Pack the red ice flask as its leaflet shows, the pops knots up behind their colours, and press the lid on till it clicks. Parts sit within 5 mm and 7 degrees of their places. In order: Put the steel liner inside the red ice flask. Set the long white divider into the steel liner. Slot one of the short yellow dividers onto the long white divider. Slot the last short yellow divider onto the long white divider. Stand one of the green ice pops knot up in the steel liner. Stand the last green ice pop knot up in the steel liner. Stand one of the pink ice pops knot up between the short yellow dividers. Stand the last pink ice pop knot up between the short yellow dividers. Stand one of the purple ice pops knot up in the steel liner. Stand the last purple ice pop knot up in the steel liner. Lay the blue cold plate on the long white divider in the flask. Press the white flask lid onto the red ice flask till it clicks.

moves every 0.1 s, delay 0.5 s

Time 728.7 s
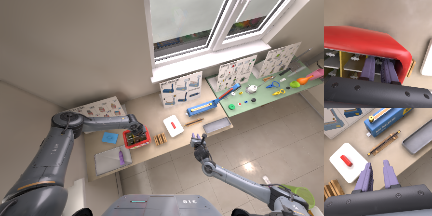C569 R569720279511577563599500483026e623630202 L461731286498600505594500533018e409609273 E500569

L499469500e491480505
L492477501501500501500
L484487501502500501500
L470493501504500502500
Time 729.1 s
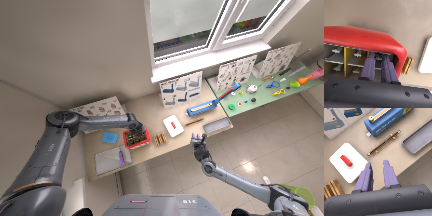C569 R569720279511577563599500483026e623630202 L461724286498600506594500533018e406605273 E500569

L458494501507500502500
L451494499509500503500
L448495495510500503500
L450497490510501503500e457493459
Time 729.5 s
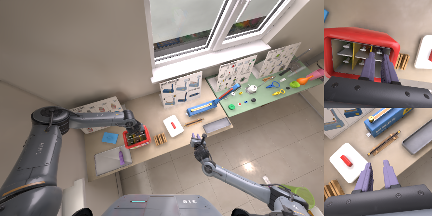C568 R569720279511577563599500483026e622631202 L458714286498600507594500533018e401598274 E500569

L452498484511501504500e458496451
L459499479511500504500e462498447
L468500477510500503500e471500450
L479508478508500502500e483506462
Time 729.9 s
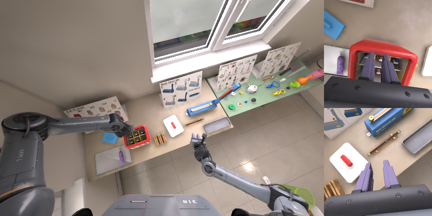C569 R569720279511577563599500483026e623630202 L438711285493598520594500533018e385593263 E500569

L487517480506500502500e494512477
L491527477507501502500e501521483
L491534472508501502500e506530484
L492537467507500502500e511536485
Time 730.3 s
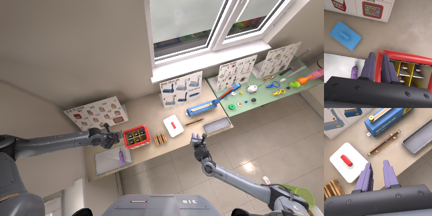C569 R569720279511577563599500483026e623631202 L420710277488593534595500533018e369592242 E500569

L496538467507500502500e517541486
L499538466507501502500e521544483
L501539465507501502500e525544483
L502537466507500502500e529542486
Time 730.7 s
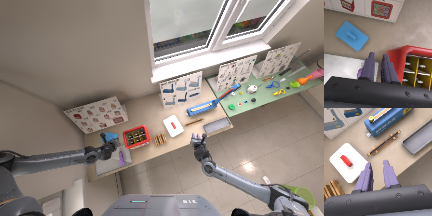C568 R569720279511577563599500483026e623631202 L414721266485589543595500532018e369600233 E500569

L503534470506500501500e528537482
L503526478504500501500e521527478
L501517484503500501500
L500508492
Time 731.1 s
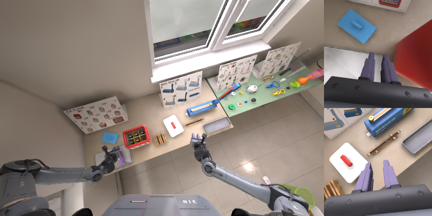C569 R569720279511577563599500483026e623630202 L412738251482584552595500532018e377618226 E500569

L500503497
L500501500
hold
hold
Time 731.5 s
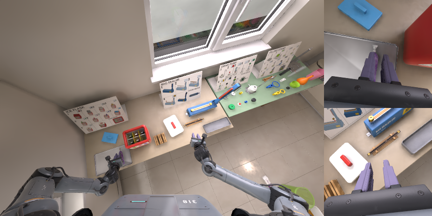C569 R569720279511577563599500483026e623630202 L413749241481580557595500532018e387631218 E500569

hold
L498507506500500500508
L495514513
L493518518
L491519519
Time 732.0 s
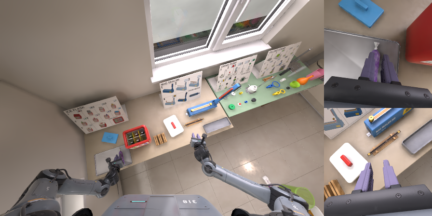C569 R569720279511577563599500483026e623630202 L413750240481579558595500532018e387631217 E500569

L492518517
L494516515
L495513513
L496510511
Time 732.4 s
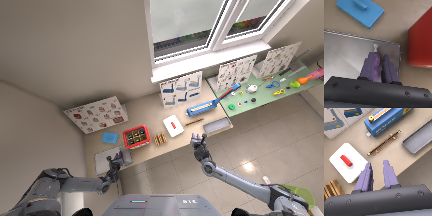C569 R569720279511577563599500483026e623630202 L411755245481579558595500532026e390633218 E500569

L496509509
L497507507
L498504504
L499502502
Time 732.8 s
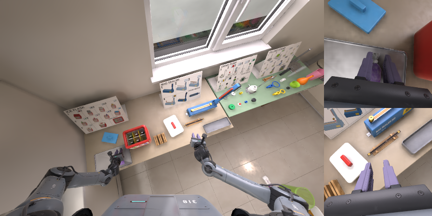C569 R569720279511577563599500483026e623630202 L408762252481579558595500532026e394636219 E500569

hold
hold
L500500500
hold
